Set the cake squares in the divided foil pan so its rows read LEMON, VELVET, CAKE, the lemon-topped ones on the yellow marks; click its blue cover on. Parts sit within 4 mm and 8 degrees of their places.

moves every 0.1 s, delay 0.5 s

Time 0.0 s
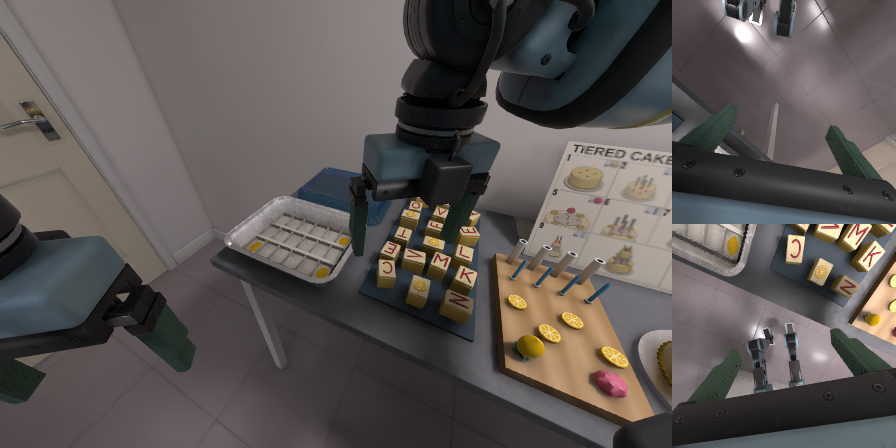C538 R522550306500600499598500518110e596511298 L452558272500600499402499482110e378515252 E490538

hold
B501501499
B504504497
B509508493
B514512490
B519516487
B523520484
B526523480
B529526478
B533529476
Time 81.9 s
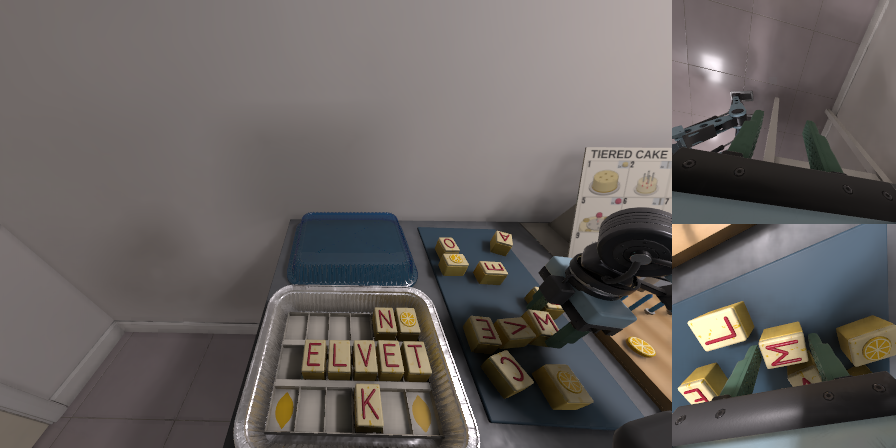C538 R598606307500600500483500401057e646547248 L397579269500600500502500600050e357543205 E490538

hold
R500500500500500500497
hold
hold
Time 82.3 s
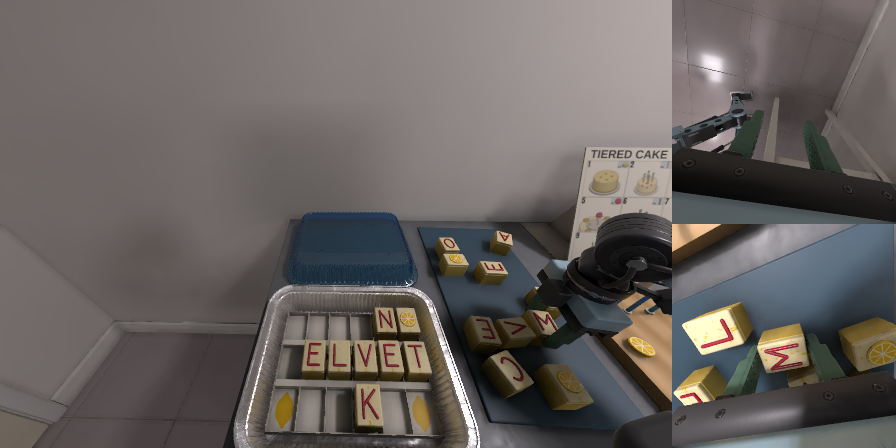C538 R598607307500600501483501401054e646547247 L397579269500600500502500600050e357543205 E490538

hold
R500500500500500500497
R500500500500500500496
hold
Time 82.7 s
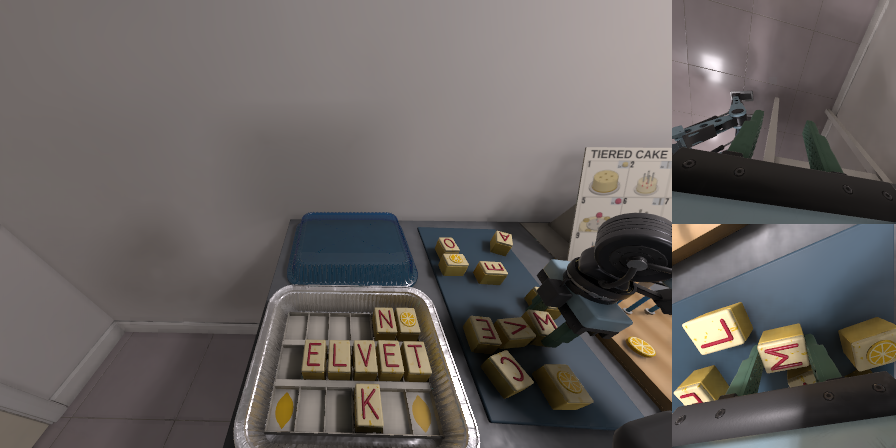C538 R598607307500600501483501402049e646547247 L397579269500600500502500600050e357543205 E490538

hold
hold
R500493500499499500497
R500485500499499500496
R500475500
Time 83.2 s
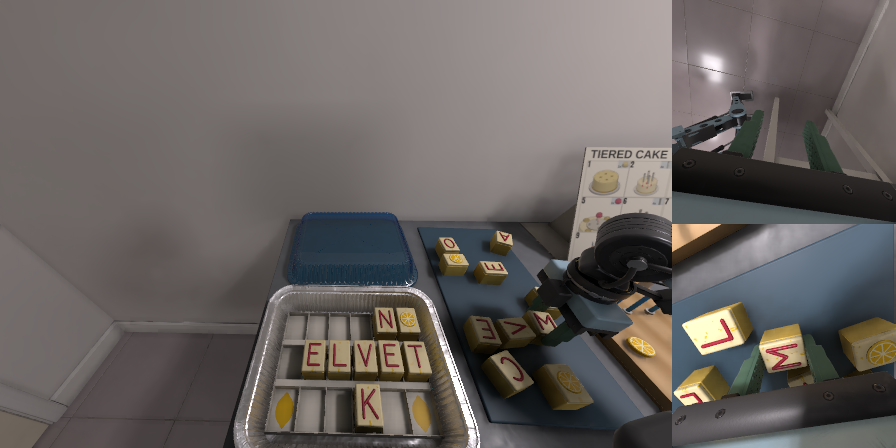C538 R598607307500600501483501402045e646547247 L397579269500600500502500600050e357543205 E490538

R498468499
R485465500
R468468501
R452480502500499499500e487488541
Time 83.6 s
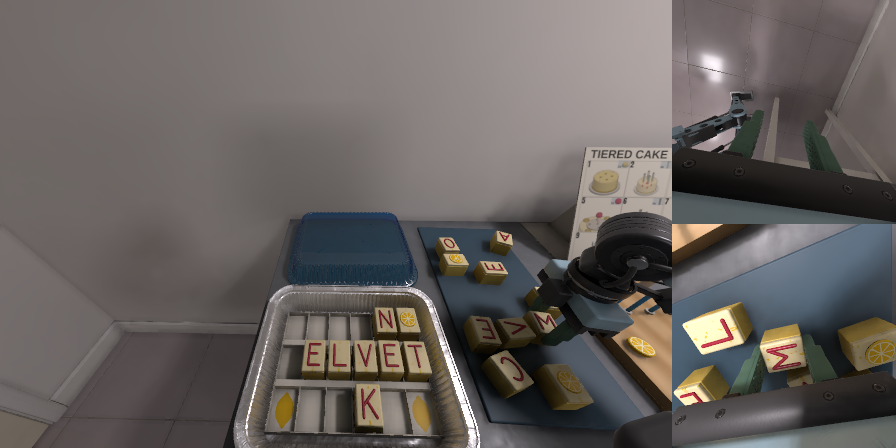C538 R598605307500600500484500401043e646547248 L397579269500600500502500600050e357543205 E490538

R441492502e480485549 Le500498499
R436499502499498500500e474484553
R436500502499497501500e467485554
R436500502500497500500e462485553
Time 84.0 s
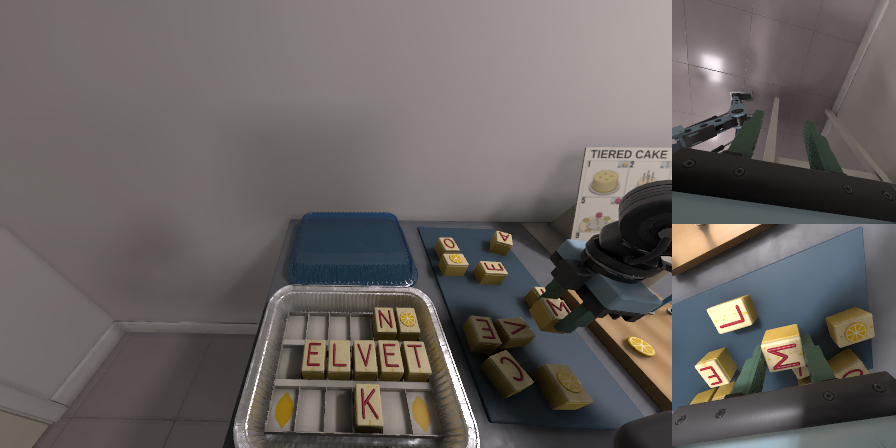C538 R593591308499600500484500401042e645545253 L397578269500600500502500600050e357543205 E490538

R436500502500497500500
R435500502500497501500
R436500502500496501500
R437500501500496501500e445490536
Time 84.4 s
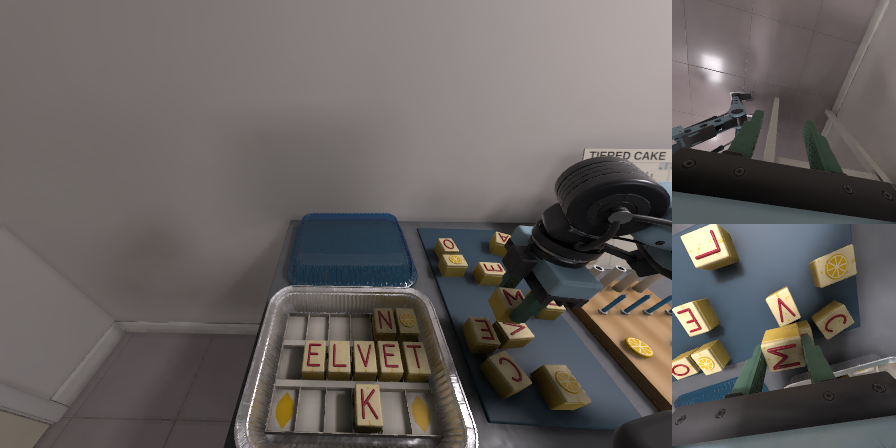C538 R568588308500600499486499401042e634538276 L397579269500600500502500600050e357544205 E490538

R438500501500496501500
R443502502
R451505502500498501500
R461509502501498500500
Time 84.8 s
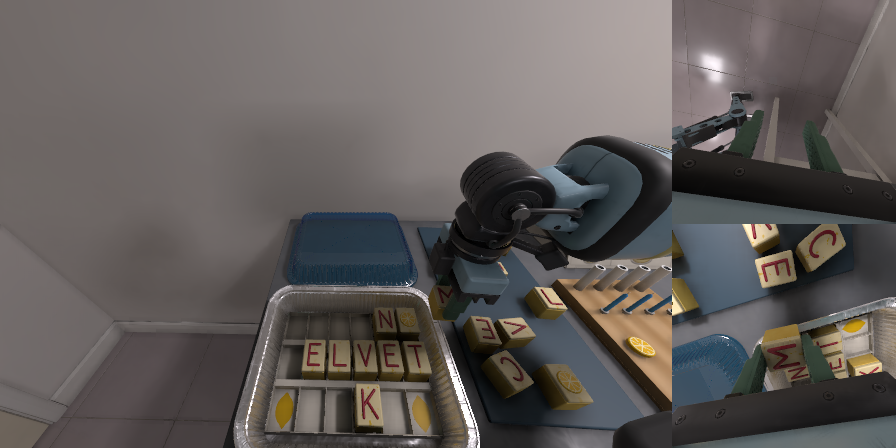C538 R540588309501600499491499400042e612534297 L397579269500600500502500600050e357543205 E490538

R471511501501498500500
R480511500
R488508500500499501500
R495504501
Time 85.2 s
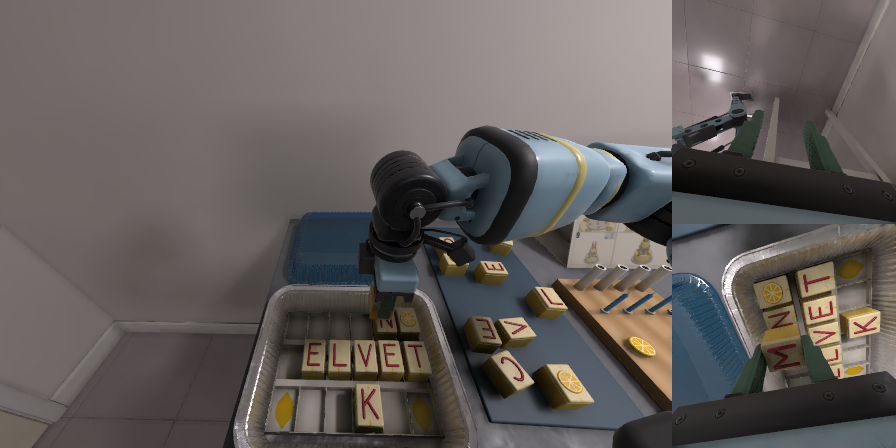C538 R515588310500600499495499400042e589531308 L397578269500600500502500600050e357543205 E490538

Re499498500
R500500500
hold
hold
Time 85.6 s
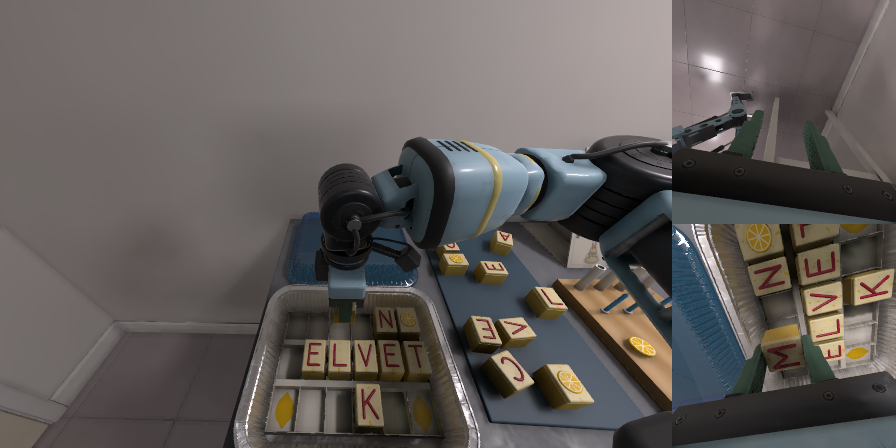C538 R503593310501600500498500400042e579534311 L397578269500600500502500600050e357543205 E490538

hold
R500506500
R501514500
R501518500
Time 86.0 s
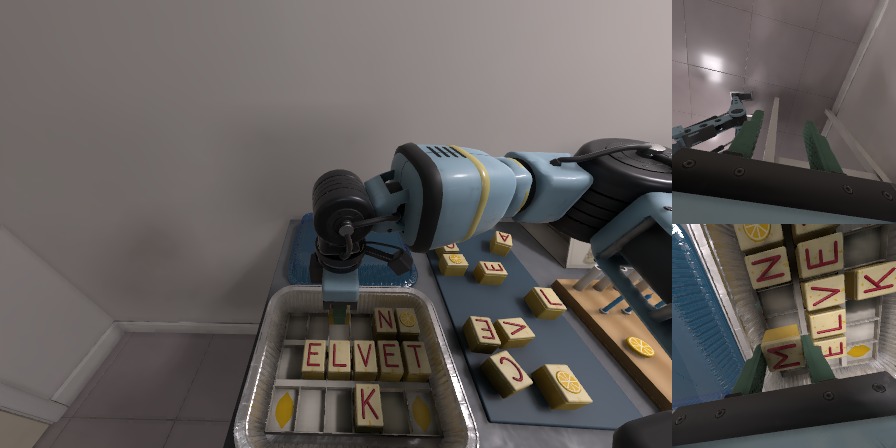C538 R502594311500600500498500400042e579534311 L397579269500600500502500600050e357544205 E490538

R500518501500501500500
R500517500
R500515500
R500512500
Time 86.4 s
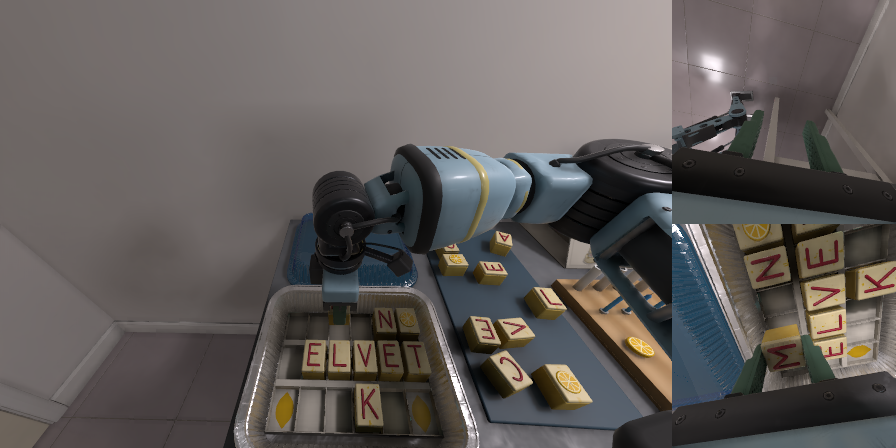C538 R502596311500600500498500400042e579536311 L397579269500600500502500600050e357544205 E490538

R500509500
R500506500
R500504500500500500513
hold
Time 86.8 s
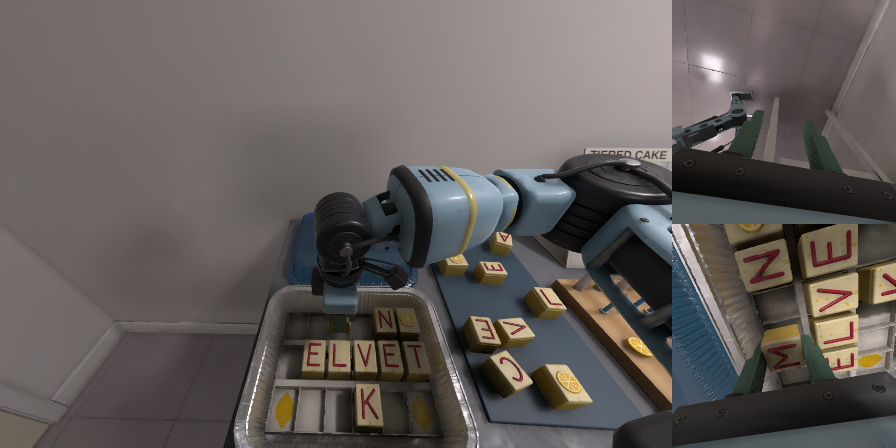C538 R502604311500600500497500400042e578540312 L397579269500600500502500600050e357544205 E490538

hold
hold
hold
hold
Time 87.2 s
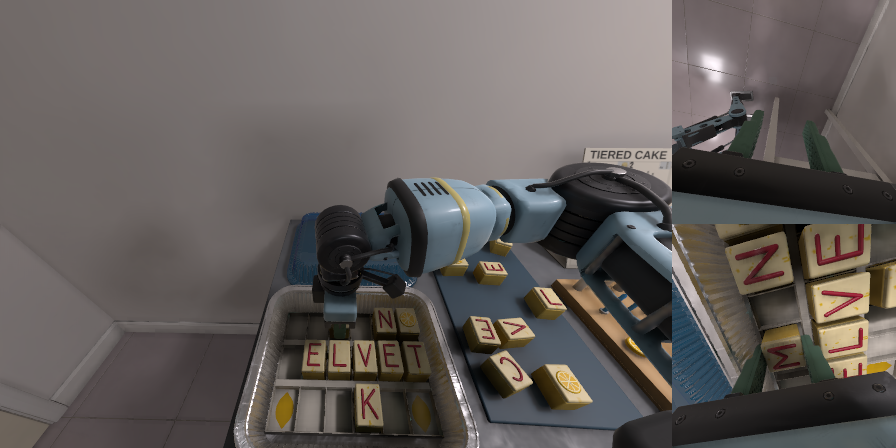C538 R502607311500600500497500400042e578541312 L397579269500600500502500600050e357544205 E490538

R500493500
R500485500e502487499
R502476501e504483498
R507472502500499500506
R521475507500497500500
R537483512500495500500
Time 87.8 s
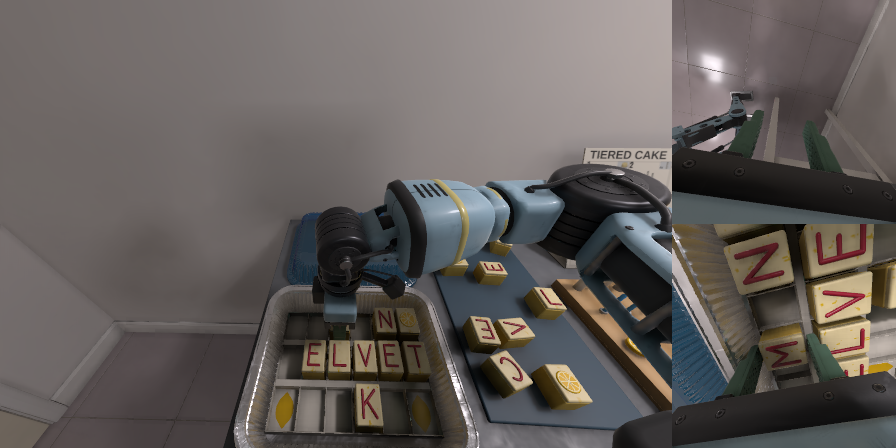C538 R502607311500600500497500400055e578541312 L397579269500600500502500600050e357544205 E490538

R549490517500491500500
R556497519500486500500
R558500520500480499500
R558500520500476499500e546505476
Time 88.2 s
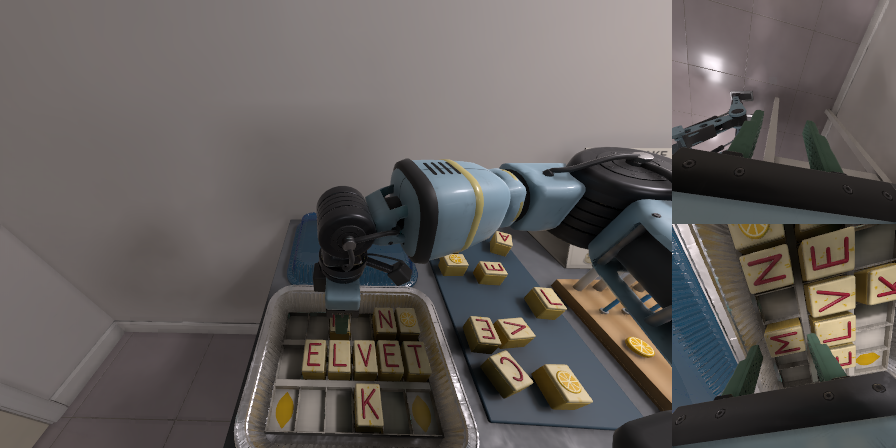C538 R505597311500600500499500400061e583535310 L397579269500600500502500600050e357544205 E490538

R558500520500471499500e542503472
R557500520500467500500e538504472
R558500520500464500500e534506472
R558500520500463500500e530506473
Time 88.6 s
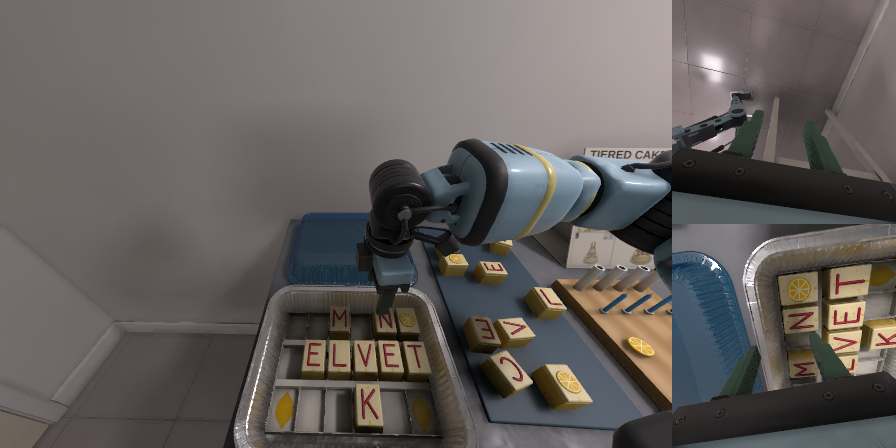C538 R526593319499600500515500401061e604536302 L397579269500600500502500600050e357544205 E490538

R557500520500464499500
R555500519500465499500
R549501517500469500500
R543503515501473500500
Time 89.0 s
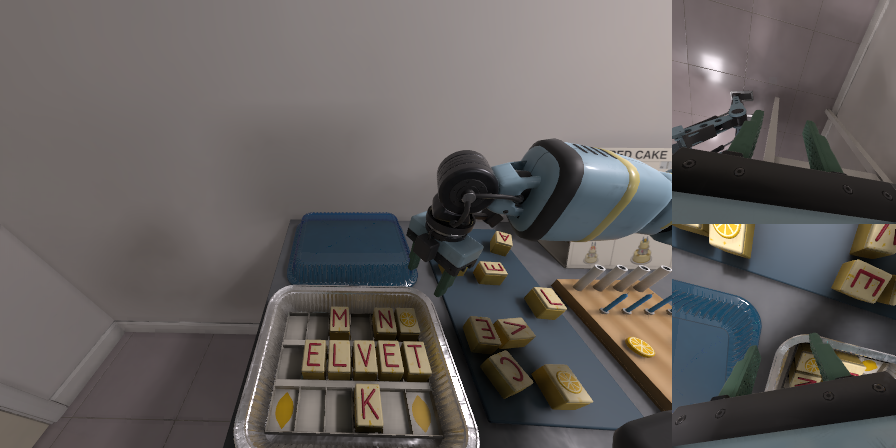C538 R552593327499600500557500418061e622538290 L397579269500600500502500600050e357543205 E490538

R535506512501478499500
R527507509500483499500
R518507506500489499500
R512505504500493500500
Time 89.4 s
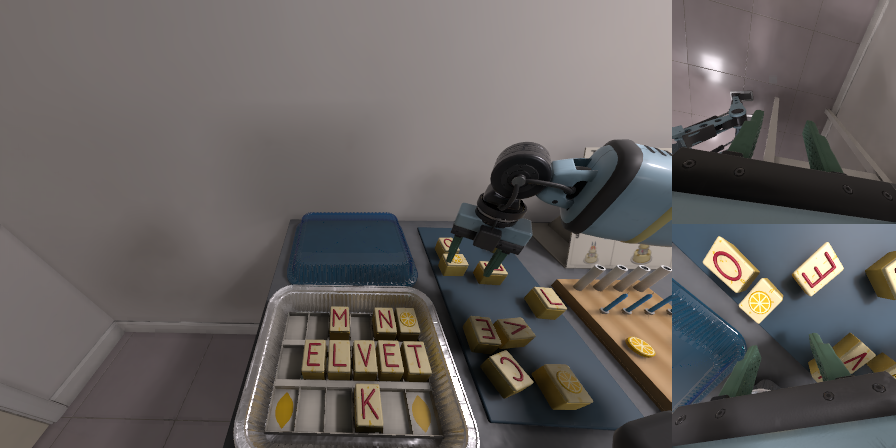C538 R576593336499600500590500457061e631541280 L397579269500600500502500600050e357543205 E490538

R506503502
hold
hold
hold
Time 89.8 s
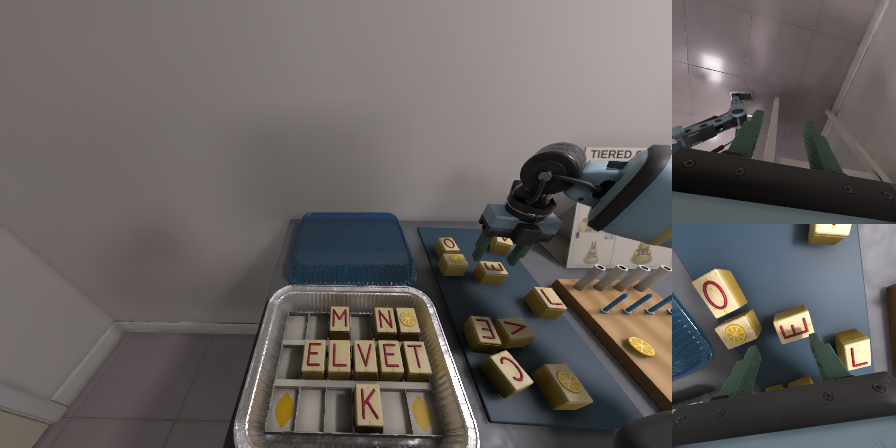C538 R590596340500600500599500486061e633543277 L397579269500600500502500600050e357543205 E490538

hold
R500506500501499500500
R500513499
R500517499500499499500
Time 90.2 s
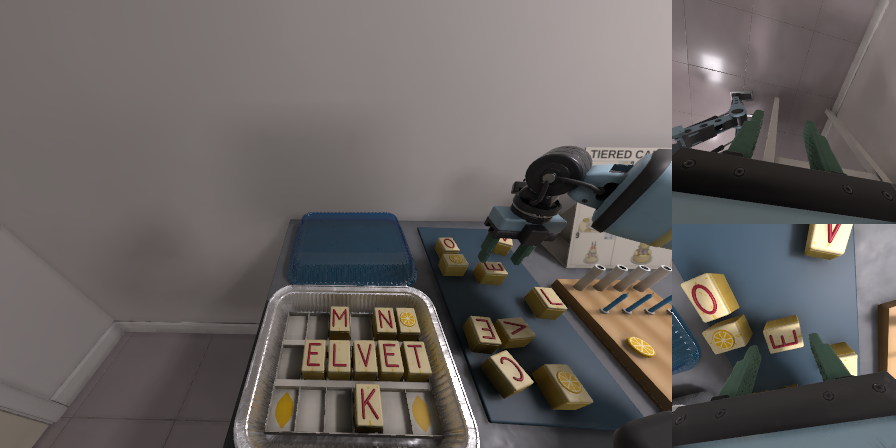C538 R592597341499600500599501490061e634543276 L397579269500600500502500600050e357543205 E490538

R499515500
R499513500e499498502
R500511500500500500497e500498500
R500507500500500500496
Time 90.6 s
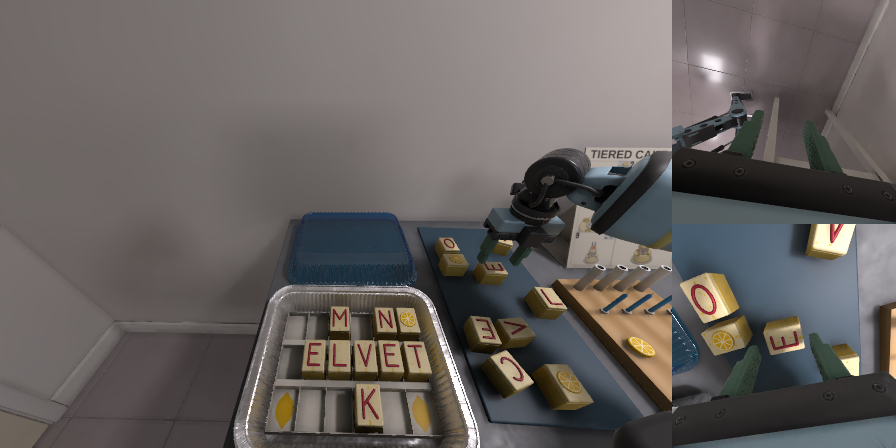C538 R592600341500600500600500491061e634544276 L397579269500600500502500600050e357543205 E490538

R501505500
R500502501500500500497
R500501500
hold
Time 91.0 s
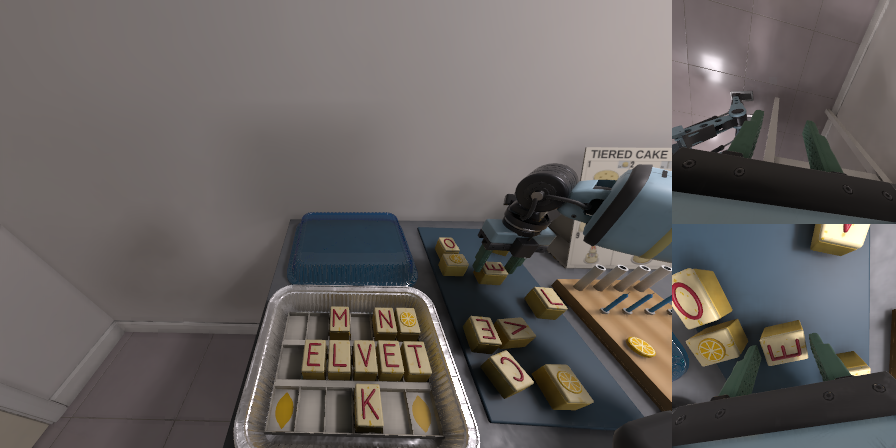C538 R592605341500600500600500491058e634544276 L397578269500600500502500600050e357543205 E490538

R500500500500500500497
hold
R500500500500500500497
hold
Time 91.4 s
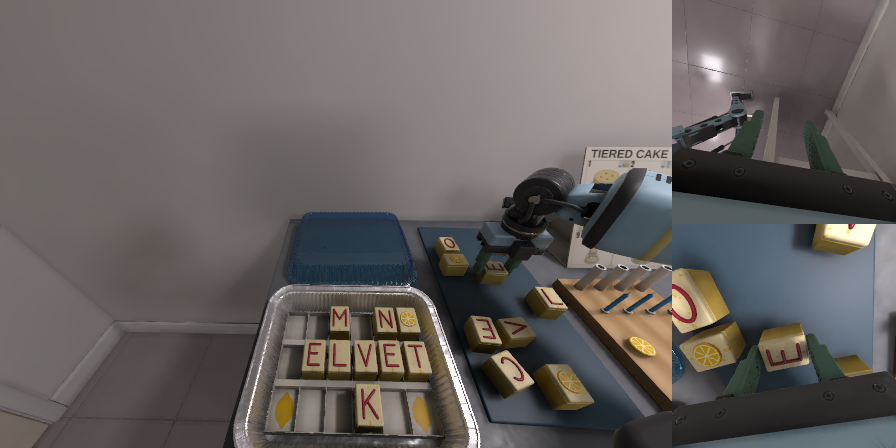C538 R592606341501600500600499491054e634544277 L397578269500600500502500600050e357543205 E490538

hold
R500500500500500500497
hold
hold
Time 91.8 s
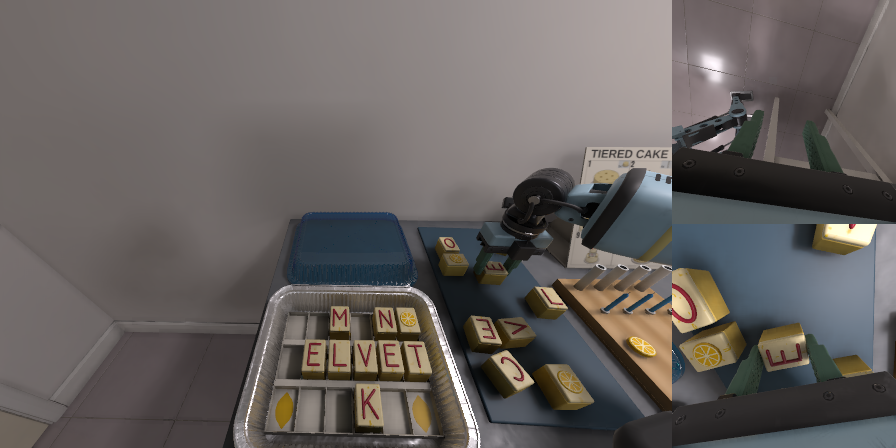C538 R592606341501600500600499491049e634544277 L397578269500600500502500600050e357543205 E490538

hold
R500493500500500501497
R501484499500500501496
R501475499
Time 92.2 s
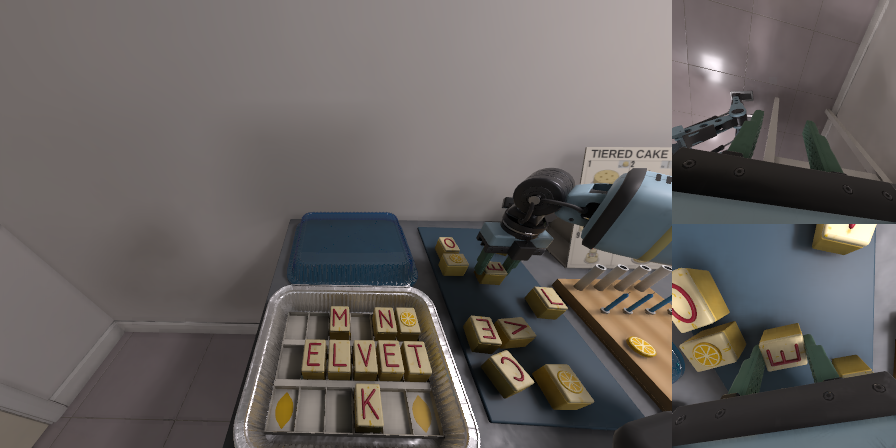C538 R592606341500600500600500491046e634544277 L397578269500600500502500600050e357543205 E490538

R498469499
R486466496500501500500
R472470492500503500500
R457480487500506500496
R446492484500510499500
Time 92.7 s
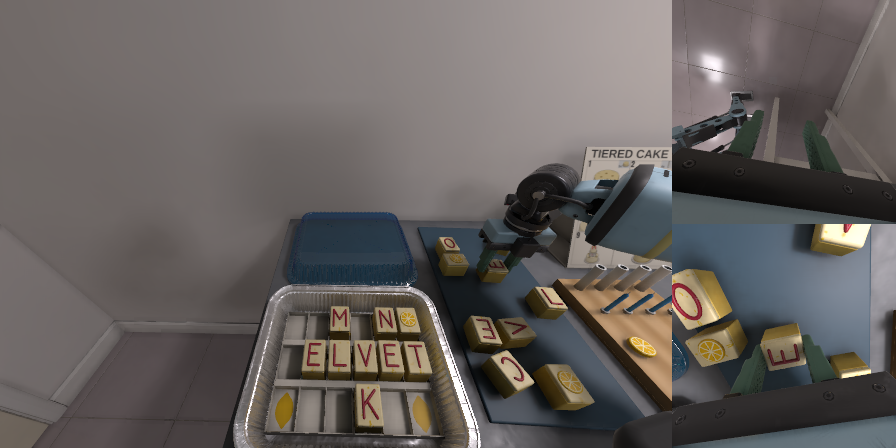C538 R593602340500600500600500491043e634543276 L397578269500600500502500600050e357543205 E490538

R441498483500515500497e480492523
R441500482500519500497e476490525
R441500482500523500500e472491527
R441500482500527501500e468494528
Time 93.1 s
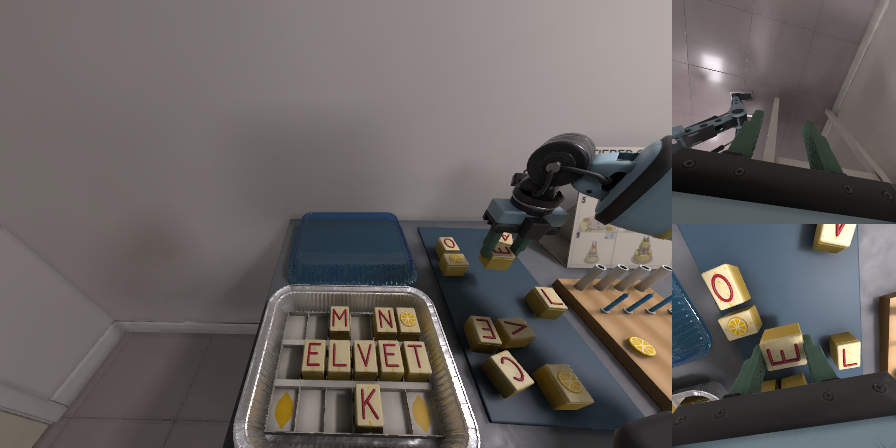C538 R584589338499600500599501488045e631540279 L397578269500600500502500600050e357543205 E490538

R440500482500531501500e463491528
R440501482500534501500
R441500483500536501500
R441499483500536501500
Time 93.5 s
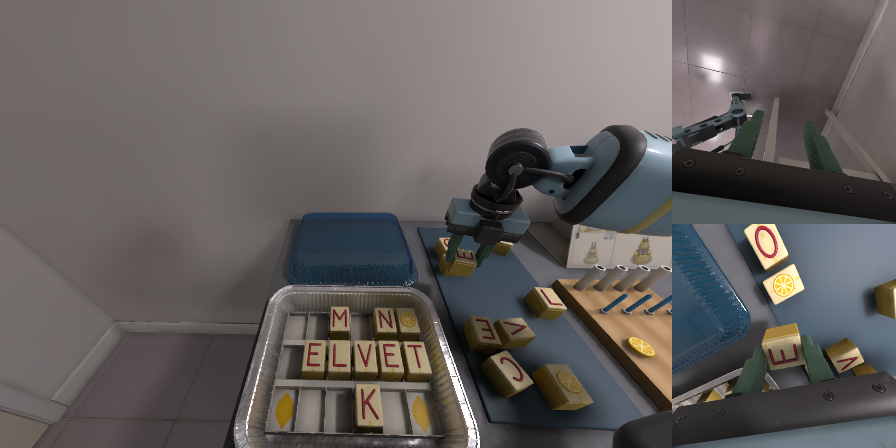C538 R559588331501600501594500465041e621536290 L397579269500600500502500600050e357544205 E490538

R442500482500534501500e448490520
R443501482500531501500e448490516
R449502485500526501500e452495512
R455505487500522500500e456499509
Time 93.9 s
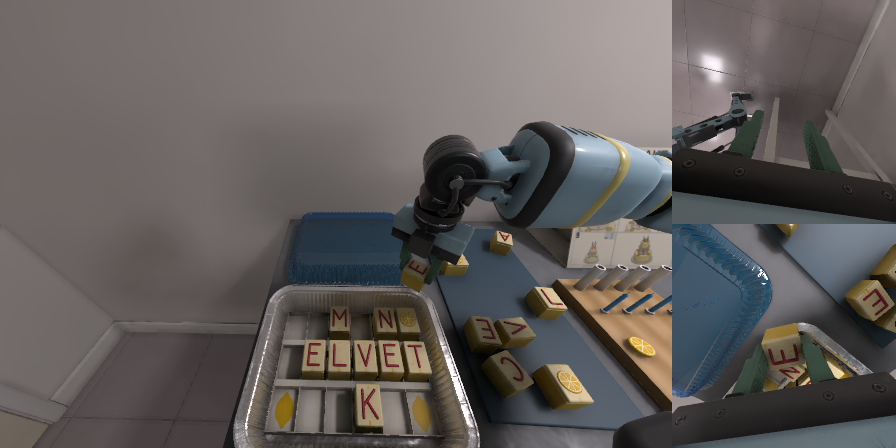C538 R533588323501600501568500426041e603533302 L397578269500600500502500600050e357543205 E490538

R465509490500518500500e466499505
R473512492500514501500e474501503
R483510494500509501500e482504502
R489506497500505501500e489503501
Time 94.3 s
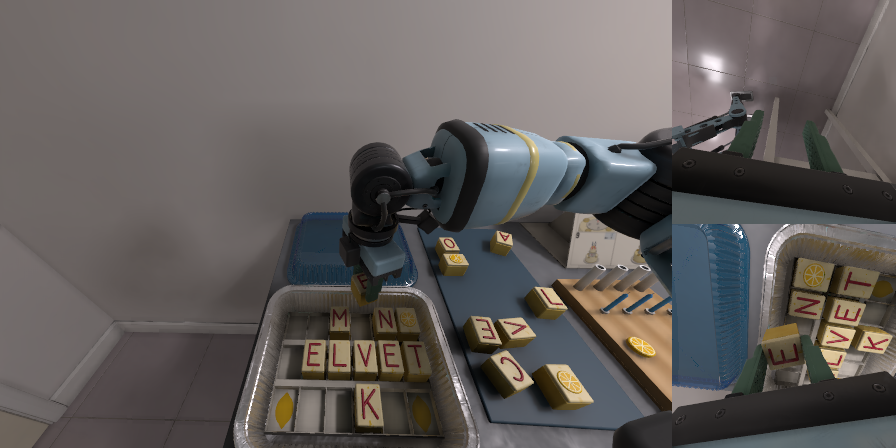C538 R508588316501600500526500403041e581530310 L397579269500600500502500600050e357543205 E490538

R496505499500502500500e495504501 Le500500500
hold
R500499500
hold
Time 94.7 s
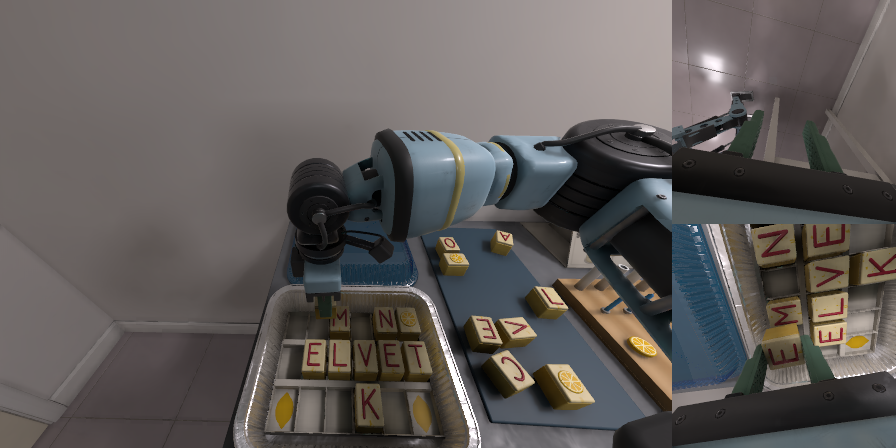C538 R493592311501600500501500400041e569530311 L397578269500600500502500600050e357543205 E490538

R500501500
R500507500
R501514500
R500518500500501501500
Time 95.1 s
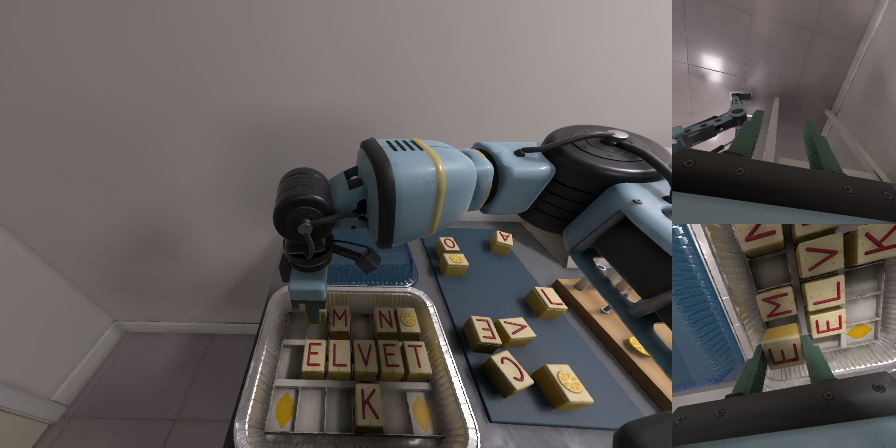C538 R491594311501600500498500400041e568531312 L397579269500600500502500600050e357543205 E490538

R500518500
R500516500
R500514500
R500512500
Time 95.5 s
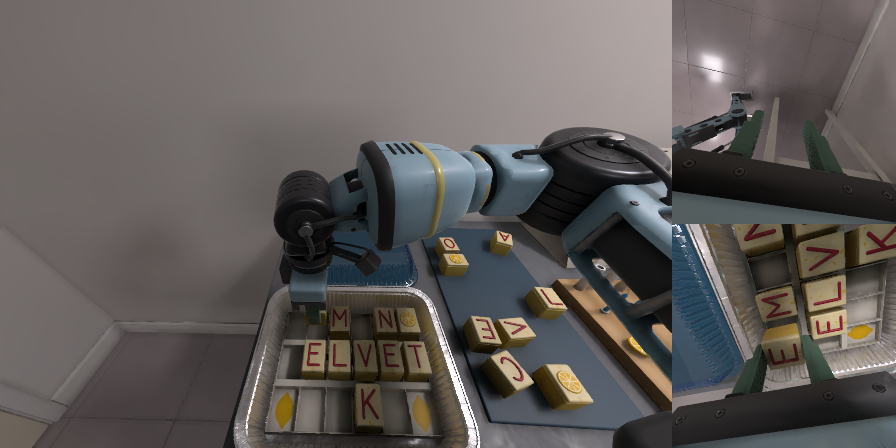C538 R492596311501600500498500400041e568533312 L397579269500600500502500600050e357543205 E490538

R500509500
R500507500
R500505500500500500514
hold
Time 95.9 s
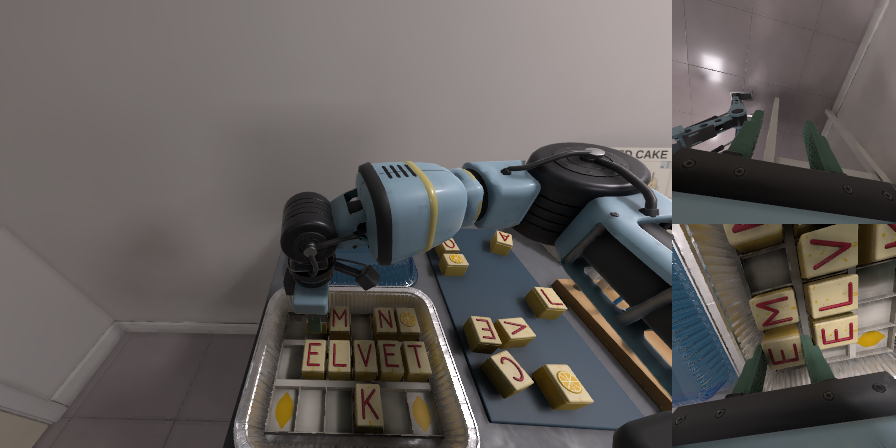C538 R492603311500600500497500400041e568537312 L397579269500600500502500600050e357543205 E490538

hold
hold
hold
hold
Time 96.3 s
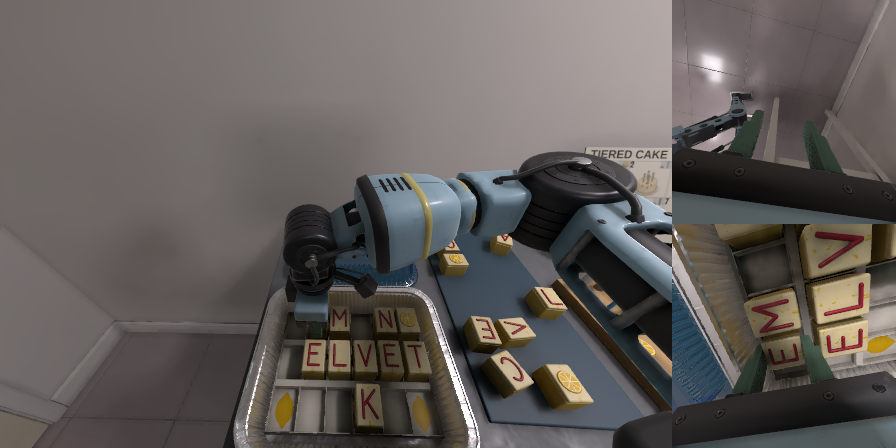C538 R492607311500600500497500400042e567539313 L397579269500600500502500600050e357543205 E490538

R500492500
R500483500
R504474500
R511470501500500500506
R528475503e527485495
R546484504e544489492
